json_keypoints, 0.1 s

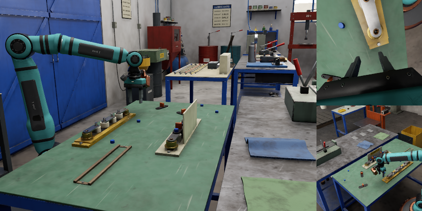R 444 252 84, 0 -1 -100, -100 3 0, 53. Base. Camera 1164 -1110 429, -38 89 -24, 92 39 -2
{"arm": {"points": [443.9, 252.5, 204.3, 480.0, 250.4, 84.3, 407.5, 252.8, 84.3]}, "base": [0.0, 0.0, 0.000]}

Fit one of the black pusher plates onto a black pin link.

{"arm": {"points": [466.4, 319.2, 203.0, 502.2, 315.3, 83.0, 430.2, 323.3, 83.1]}, "base": [-0.1, -0.1, 0.000]}
